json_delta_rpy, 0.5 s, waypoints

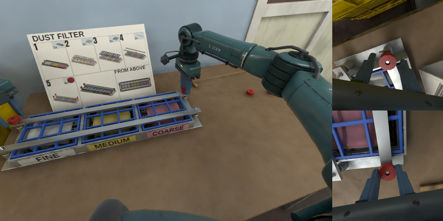R 603 -259 74, 0 0 -100, 100 10 0, 30. L 616 351 74, 0 0 -100, 82 -58 0, 45. Base. Head -17 43. Camera 109 -24 457, 70 -22 -68, -29 -96 0

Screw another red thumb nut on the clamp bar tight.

{"right": {"position": {"x": 0.7, "y": 0.7, "z": -0.7}, "rotation": {"roll": 0.0, "pitch": 0.0, "yaw": 0.1}, "grip": 0.14}, "left": {"position": {"x": -0.4, "y": -0.2, "z": -0.5}, "rotation": {"roll": 0.0, "pitch": 0.0, "yaw": -0.1}, "grip": 0.05}, "base": {"forward": 0.1, "left": 0.1, "turn_left": 0.0}, "head": {"pan": 0.2, "tilt": 0.0}}
